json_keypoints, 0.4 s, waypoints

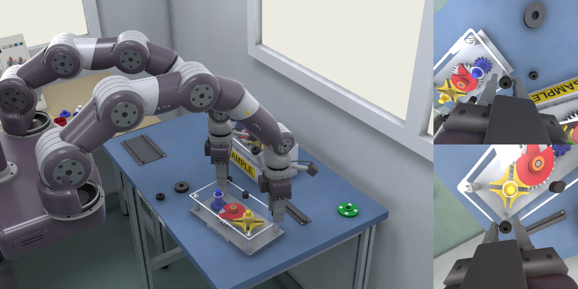R 546 -262 80, -1 0 -100, 35 94 0, 36. L 511 -51 79, -1 -2 -100, 62 78 -2, 36. Base. Camera -115 -1154 998, 41 74 -54, 86 -51 -4
{"right": {"points": [547.0, -262.4, 200.4, 535.9, -288.8, 80.5, 555.8, -236.0, 80.3]}, "left": {"points": [512.2, -49.1, 199.2, 528.4, -29.0, 78.7, 493.4, -72.9, 79.8]}, "base": [0.0, 0.0, 0.000]}

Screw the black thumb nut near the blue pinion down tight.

{"right": {"points": [547.5, -263.0, 200.9, 542.7, -272.4, 80.9, 549.9, -253.3, 80.9]}, "left": {"points": [512.3, -48.5, 199.2, 517.1, -42.4, 79.1, 504.5, -58.1, 79.4]}}
